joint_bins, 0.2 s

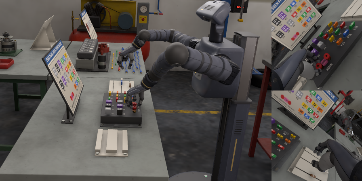R joints 96 78 -86 126 -113 74 -125, 480 -319 984, 0 0 -100, 100 -7 0, 23, tips 14 28 124, 24 66 125, 6 65 125, -10 40 66, -22 39 60. L joints 115 29 -128 126 50 -51 92, 460 58 883, -1 1 -100, -92 39 1, 16, tips 15 -31 124, 23 -63 125, 5 -61 125, -10 -43 56, -22 -42 51. Torso joints 629. Base. Camera 658 1615 1554, -12 -93 -35, -99 11 5

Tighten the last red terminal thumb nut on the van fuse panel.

128 128 128 128 128 128 128 60 128 128 128 128 128 128 128 128 128 128 128 128 128 128 128 146 130 101 115 155 202 42 2 128 128 128 128 128 128 128 128 128 128 128 128 128 128 128 128 128 128 128
